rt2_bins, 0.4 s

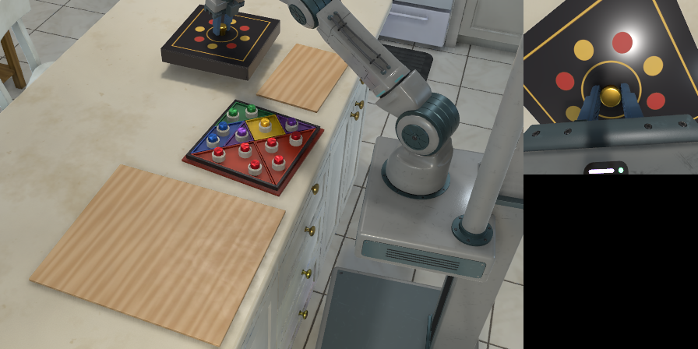R 670 -394 101, 18 -11 -98, -55 -83 0, 29. Base. Camera 142 1175 1096, 18 -70 -69, -97 -25 0

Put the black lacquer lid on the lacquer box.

0 92 195 142 129 127 122 207 128 128 128
